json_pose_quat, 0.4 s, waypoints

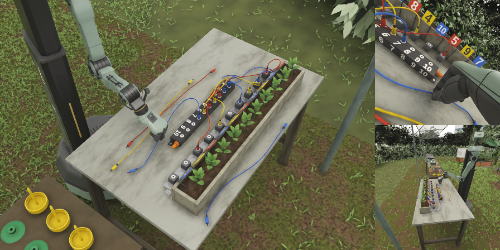R 135 -555 835, 0 0 -100, 37 -93 0, 0, tips 19 48 150, 22 66 151, 8 54 76, -14 51 68. Base. Camera -380 -1541 2270, 36 52 -77, 83 -56 0
{"arm": {"position": [0.135, -0.555, 0.835], "rotation": [0.001, -0.982, -0.189, 0.002], "gripper": 0.000, "thumb": [0.019, 0.048, 0.150], "index": [0.022, 0.066, 0.151], "middle": [0.008, 0.054, 0.076], "ring": [-0.014, 0.051, 0.068]}, "base": [0.000, 0.000, 0.000]}

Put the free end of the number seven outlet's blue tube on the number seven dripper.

{"arm": {"position": [0.148, -0.551, 0.821], "rotation": [-0.001, -0.983, -0.185, -0.001], "thumb": [0.019, 0.042, 0.149], "index": [0.021, 0.072, 0.151], "middle": [0.008, 0.054, 0.083], "ring": [-0.014, 0.049, 0.075]}}
